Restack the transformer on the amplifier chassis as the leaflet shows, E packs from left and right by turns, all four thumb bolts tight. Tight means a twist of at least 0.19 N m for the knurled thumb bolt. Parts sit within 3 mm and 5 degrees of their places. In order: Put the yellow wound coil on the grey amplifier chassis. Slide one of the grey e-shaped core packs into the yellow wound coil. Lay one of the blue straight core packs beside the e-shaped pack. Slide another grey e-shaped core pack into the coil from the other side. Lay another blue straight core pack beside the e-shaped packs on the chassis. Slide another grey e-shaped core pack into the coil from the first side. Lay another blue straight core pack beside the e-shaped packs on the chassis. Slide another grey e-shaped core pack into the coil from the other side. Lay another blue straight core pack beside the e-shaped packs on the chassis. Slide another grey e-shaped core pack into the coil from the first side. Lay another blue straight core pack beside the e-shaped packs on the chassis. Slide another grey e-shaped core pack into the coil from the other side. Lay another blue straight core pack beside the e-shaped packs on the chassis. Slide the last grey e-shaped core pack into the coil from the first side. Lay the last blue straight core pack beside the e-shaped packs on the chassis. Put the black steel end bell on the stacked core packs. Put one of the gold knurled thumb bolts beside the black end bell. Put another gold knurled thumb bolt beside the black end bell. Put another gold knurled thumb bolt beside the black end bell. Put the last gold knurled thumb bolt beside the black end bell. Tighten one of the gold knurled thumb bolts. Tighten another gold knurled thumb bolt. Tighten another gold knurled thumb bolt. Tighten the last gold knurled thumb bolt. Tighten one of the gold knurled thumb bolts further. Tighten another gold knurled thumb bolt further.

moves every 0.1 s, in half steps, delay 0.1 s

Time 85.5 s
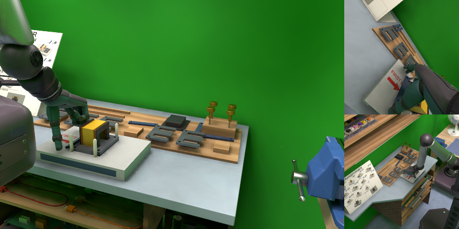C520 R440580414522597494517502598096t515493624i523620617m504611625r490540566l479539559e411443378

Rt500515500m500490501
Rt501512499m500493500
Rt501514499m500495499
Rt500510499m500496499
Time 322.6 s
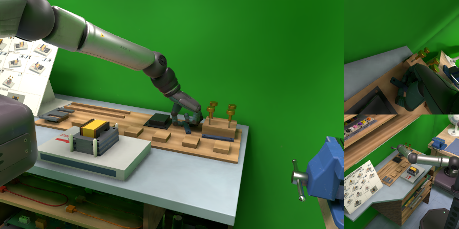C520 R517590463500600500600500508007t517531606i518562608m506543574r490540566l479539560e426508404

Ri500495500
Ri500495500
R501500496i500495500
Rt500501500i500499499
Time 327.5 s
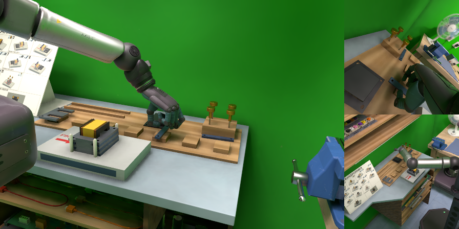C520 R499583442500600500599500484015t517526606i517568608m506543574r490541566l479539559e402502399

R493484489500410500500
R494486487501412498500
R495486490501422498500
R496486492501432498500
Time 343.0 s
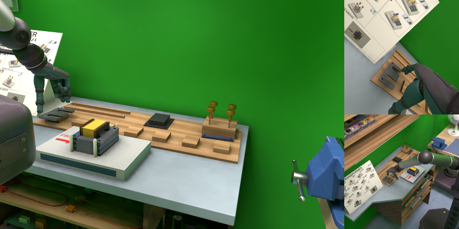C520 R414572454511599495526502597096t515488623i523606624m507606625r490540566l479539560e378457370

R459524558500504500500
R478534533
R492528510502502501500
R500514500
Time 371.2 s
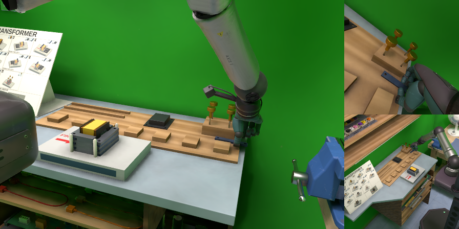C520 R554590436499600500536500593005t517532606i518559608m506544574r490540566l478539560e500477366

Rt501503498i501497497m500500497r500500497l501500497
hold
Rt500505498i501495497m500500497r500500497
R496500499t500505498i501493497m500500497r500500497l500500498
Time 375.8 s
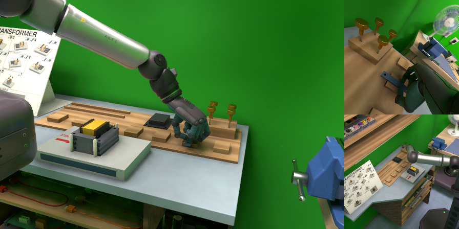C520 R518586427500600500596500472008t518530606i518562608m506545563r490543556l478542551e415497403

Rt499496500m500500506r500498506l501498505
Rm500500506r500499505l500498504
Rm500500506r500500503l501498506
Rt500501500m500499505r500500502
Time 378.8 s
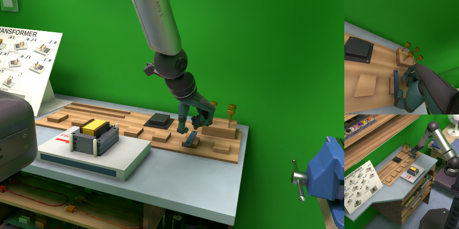C520 R518579429500600499566501575015t517526607i517568608m506543574r490540566l479539560e475450374

R504486501502428501500
R504490499501446503500
R503494499501466503500
hold
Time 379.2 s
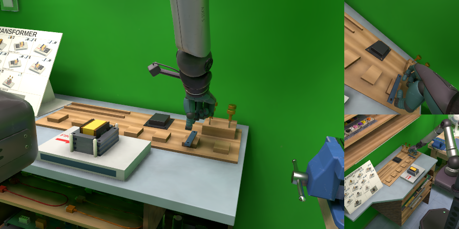C520 R518576431501600500526500596015t517526607i517568608m506543574r490540566l479539560e498455350

hold
R497502497
hold
hold
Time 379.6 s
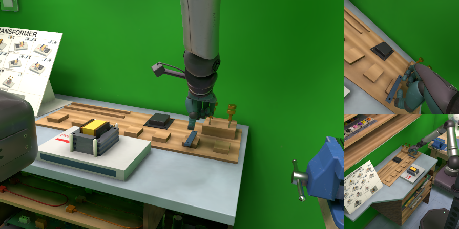C520 R518576430500600500519500598015t517526607i517568608m506543574r490540566l479539560e502458345

hold
hold
R496500499
hold
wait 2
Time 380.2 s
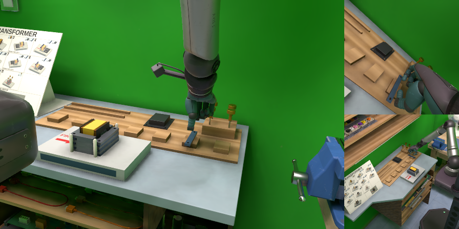C520 R518576430500600500520500598015t517526607i517568608m506543574r490540566l479539560e503458346

hold
Rt501497504i499504506m500500505
Rt501486514i500517515m499504523
Rt502473517i502529516m498528543
Rt500468512i505530509m499551544
Rt498476504i506519502m500558527
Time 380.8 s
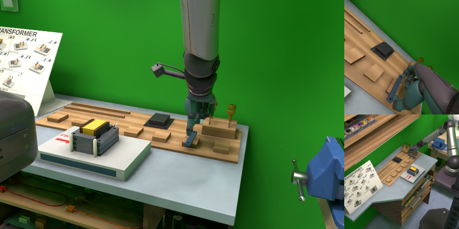C520 R518576430500600500520500598052t519507623i518592625m504556609r490540566l479539560e503458346

Rt497488499i505508499m502538508
Rt497495499m502518500
Ri501501500m501505499
hold
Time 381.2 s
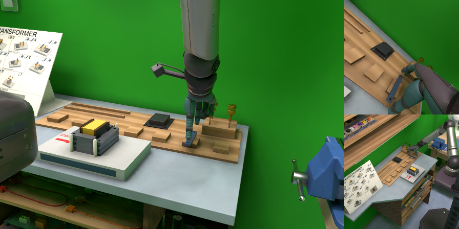C520 R518576430500600500520500598096t516489623i523605624m506605626r490540566l479539560e503458346

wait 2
Rt501505501i498504498m498505499
Rt500508501i499509496m498507499
Ri499510495
Ri500509496
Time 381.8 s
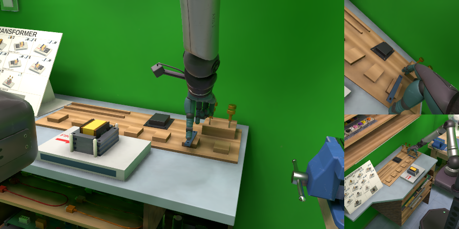C520 R518576430500600500520500598096t516492624i522609623m505610625r490540566l479539560e503458346

hold
hold
hold
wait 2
R496514499
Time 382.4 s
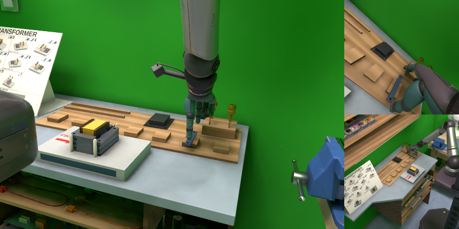C520 R518576430500600500520500598096t515496624i522618618m504613624r490540566l479539560e503458346

R496532499501502498500
R496540499
R498536499
R499522497500502500500
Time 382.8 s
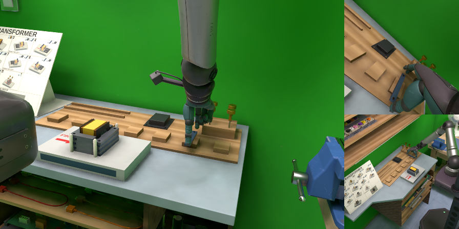C520 R518581430500600500520500598096t515496624i522618618m504613624r490540566l479539560e503461348

hold
hold
hold
R498498499t500512500m500491501
Rm500488502
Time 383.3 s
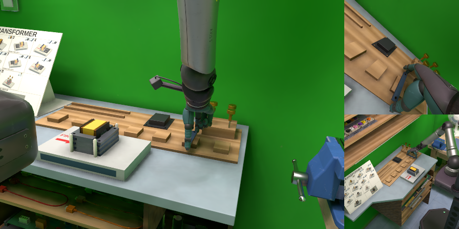C520 R518584430500600500521500598096t515496624i522618618m504613624r490540566l479539560e504462349

Rm500489502
Rt499509501m500487502
Rt498509501
Rt497509502
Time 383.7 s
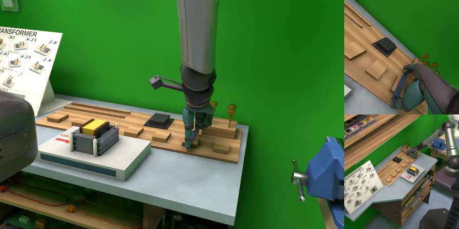C520 R518583430500600500521500598096t515502624i522618618m504608625r490540566l479539560e504462349

Rt497512502m500488501
Rt497512502
Rt498513501
hold
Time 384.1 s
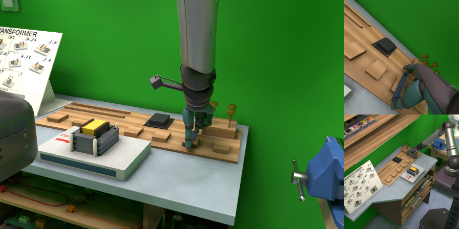C520 R518583430500600500521500598096t513501626i522618618m503607625r490540566l479539560e503462349

hold
R499480497
R495458496
R482428490
R462410481501500503500
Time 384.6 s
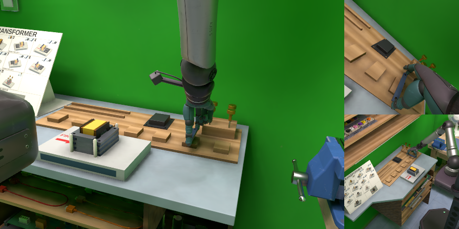C520 R518579430500600500521500598096t513502626i522618618m503608625r490540566l479539560e503460348

R428412463502500507500
R400430447501500509500
R376458435503500511500
R367480432502500513500
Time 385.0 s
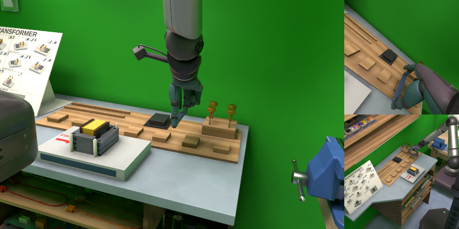C520 R504565423496600501521499598096t513502626i522618618m503608625r490540566l479539560e496446342

R364494429502500513500
R365500429502500513500
R376506435503498511500
R394512445501498509500
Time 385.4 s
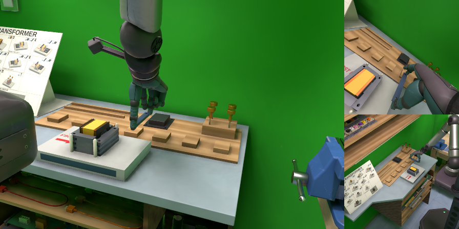C520 R480564411489599503522499598096t513502626i522618618m503608625r490540566l479539560e489437338

R431524462500500506500
R463532479501500504500
R486526491
hold
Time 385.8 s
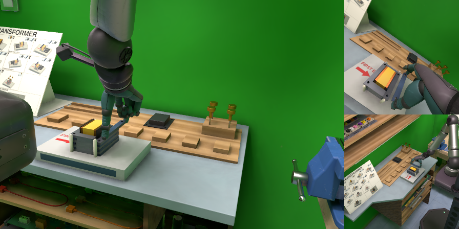C520 R468568405485599504521499598096t513502626i522618618m503608625r490540566l479539560e488438341

hold
hold
Ri501505497
hold
Rt498512501i501505497
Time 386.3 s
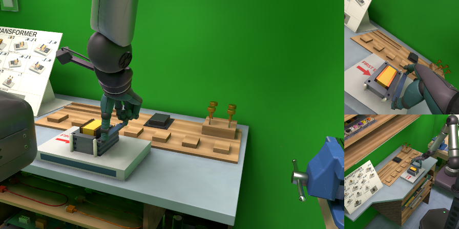C520 R468569405485599504521500598096t513502626i522619618m503608625r490540566l479539560e489439341

Rt497513500i501505496
hold
Ri501505496
hold
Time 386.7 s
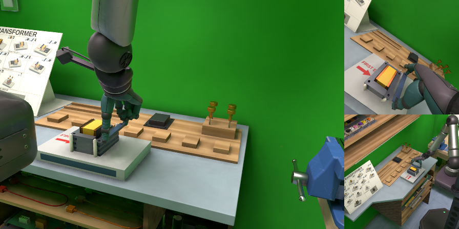C520 R468569405485599504521500598096t511502625i523624615m503608625r490540566l479539560e489439341

hold
hold
R489504501500502500500
R482510502500504500500
R480514504502504501500
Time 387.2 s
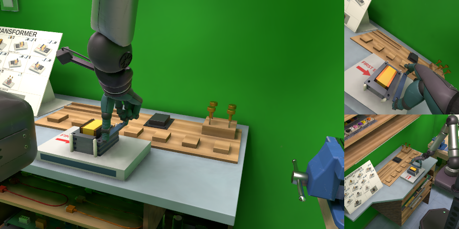C520 R468569405485599504521500598096t510502625i524625614m503608625r490540566l479539560e489439342

R485512501
R492508499501502498500
R494504500
hold
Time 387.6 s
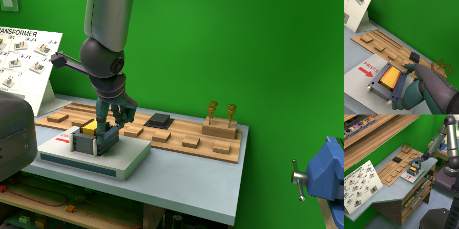C520 R465572406485599505523499597096t510502625i524625614m503608625r490540566l479539560e488441346

hold
R499500497
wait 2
Rt506491499i500505496m500510497
Rt510493500m500513496
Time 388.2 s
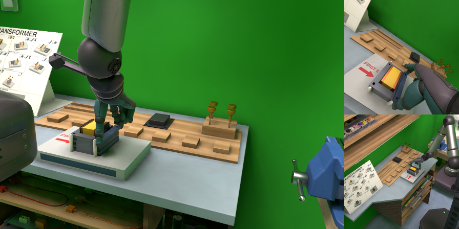C520 R464572406486599504524499597096t510502625i524625614m503608625r490540566l479539560e488441348

Rt512496501m500513496
Rt510500501i501505497m500506499
Rt504505501i501505496m500499501
Rt498509501m500496502
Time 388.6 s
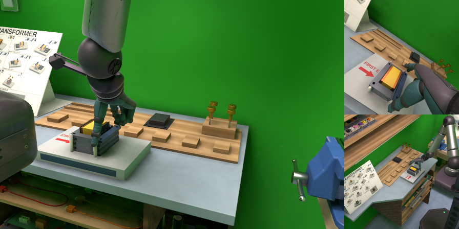C520 R464572406486599504523499597096t519494625i524627613m503621621r490540566l479539560e488441348

Rt497511501i500501499m500496502
Rt499512501
Rt501514501
Rt501517501
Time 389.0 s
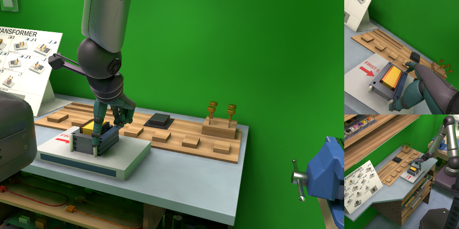C520 R464572406485599504523499597096t517498625i525631610m503617623r490540566l479539560e488441348

Rt501518501
Rt501517502
Rt500514502
Rt502501501m501507498
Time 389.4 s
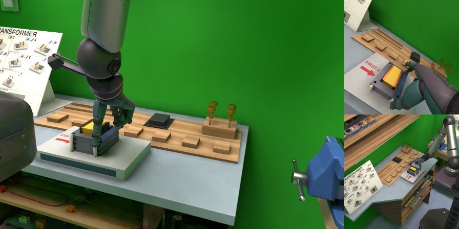C520 R464572405485599504523500597096t516501626i524631610m503617624r490540566l479539560e488441348

R502498507502502501500t502496499
Rt503491498
Rt503491497
Rt502494498
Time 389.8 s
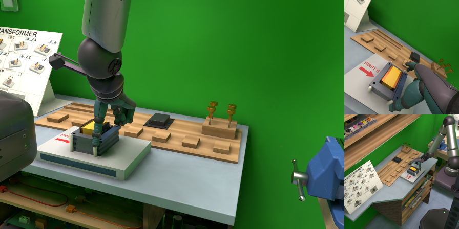C520 R464572406485599505524499597096t516495625i524631610m504623622r490540566l479539560e488441348

Rt500499500
Rt498499500
Rt497498500
Rt498497499
hold
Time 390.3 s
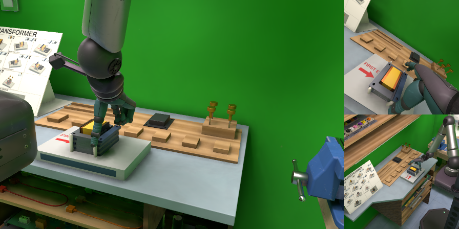C520 R464572406485599505524499597096t516488623i524631610m504624622r490540566l479539560e488441348

Rt500498499
hold
hold
R515500492501492496500
R528502486501488492500
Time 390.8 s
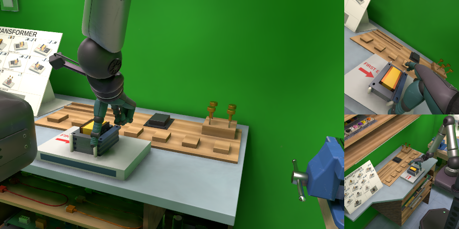C520 R464572406485599505524499597096t516486622i524631610m504624622r490540566l479539560e488441348

R528502486501490492500
hold
hold
hold
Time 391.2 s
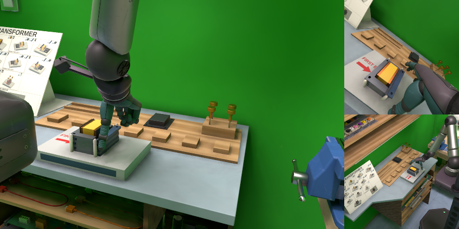C520 R468573405489599504519498598096t516486622i524631610m504624622r490540566l479539560e490441345

hold
Rt499520502m500487504
Rt499522503m500485505
Rt499521501m500485504
Rt500513500m500489502
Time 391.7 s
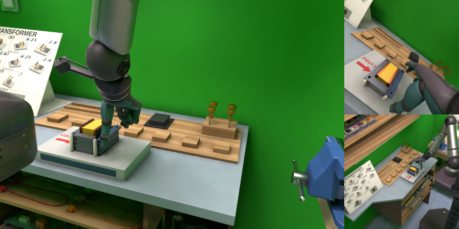C520 R468573405489599504518498598096t515501624i524631610m504614625r490540566l479539560e490441345

hold
Rm500494500
Rm500496499
Rm500496499
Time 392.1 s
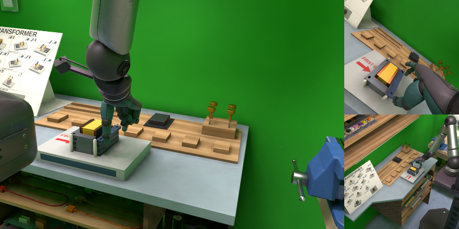C520 R468573405489599504518498598089t515513624i524631610m504603627r490540566l479539560e490441345

Rm500496499
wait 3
R496500499
R491500501
R489500503502500501500
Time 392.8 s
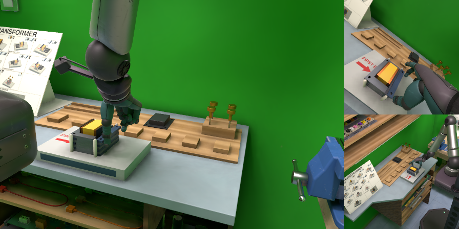C520 R468573405489599504518498598085t515514624i524631610m504597626r490540566l479539560e490442345

R487498502
R489498501
R489498501
Rt501497501
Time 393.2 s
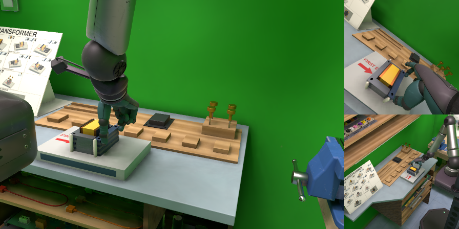C520 R466573405489599505518497598085t514514624i524631610m504597626r490540566l479539560e489442346

hold
Rt503499501
Rt504498500m499501499
Rt504497500
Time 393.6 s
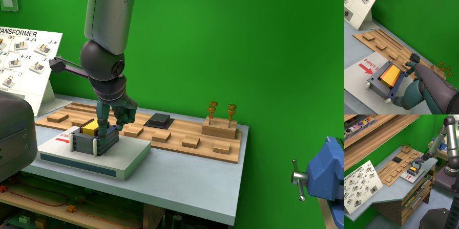C520 R466573406489599505519497598087t514512625i524631610m504597626r490540566l479539560e489442347

Rt504496500
R508490496t501498500
R515480492t499499500m501500500
R515468492t497501500
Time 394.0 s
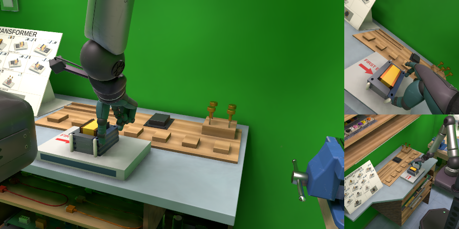C520 R466572406489599505518497598090t516509625i524631610m503598625r490540566l479539560e489441346

R508464494t498503500m501500501
R501472498t500503500
Rt501503499
hold
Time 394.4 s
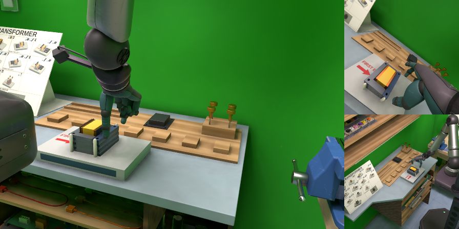C520 R468567405489599505519497598088t514511625i524631610m504598625r490540566l479539560e487437341

hold
hold
R505482510500502500500t500490500i500474513m502493500
R513466530t500486500i500468515m502497500
R530468569499502496500i499470512
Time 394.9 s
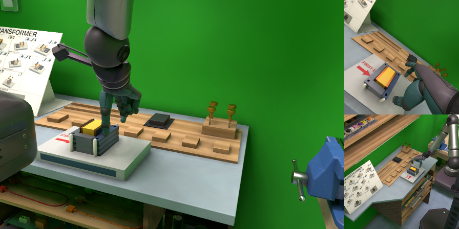C520 R468566405488599505519497598085t515511624i524626613m505596626r490540566l479539560e486436341

R543482603497504495500t500493500i499484504
R554494634496504492500
R560498647496506492500
R563498652497506491500
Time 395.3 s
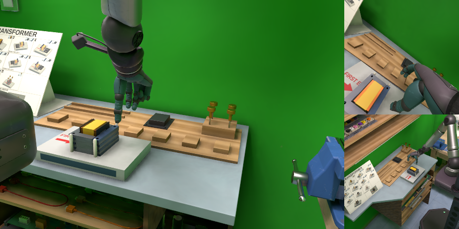C520 R475562421491600504521498598081t515499624i524595625m506594626r490540566l479539560e481435348

R563498652497506491500
R563500652497506491500
R560510647
R552538623498504493500
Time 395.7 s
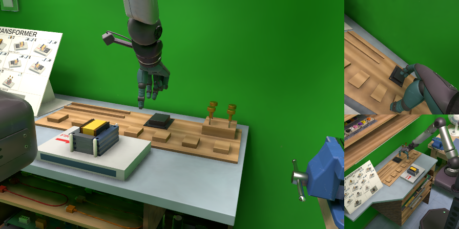C520 R487562449496600501524500597081t515498624i524594625m506595626r490540566l479539560e475442366

R540566589500504494500
R523574552
R511564523
R505538504
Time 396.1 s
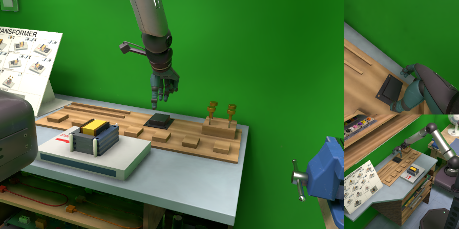C520 R494571468499600500526501597081t515498624i524594625m506595626r490540566l479539560e473457380

R503518497
R501504496
hold
hold
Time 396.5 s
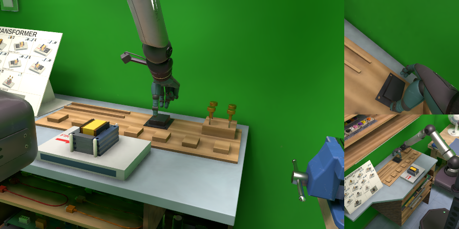C520 R495577469499600500526500597081t515498624i524594625m506595626r490540566l479539560e474461382

hold
hold
R501498498
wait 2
R501516496
R503532497498500499500
R503544499498502499500
R501540498
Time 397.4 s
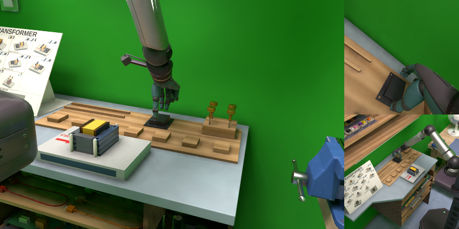C520 R495579468500600500526500596081t515498624i524594625m506595626r490540566l479539560e474462383

R499524497
hold
R501500498
hold
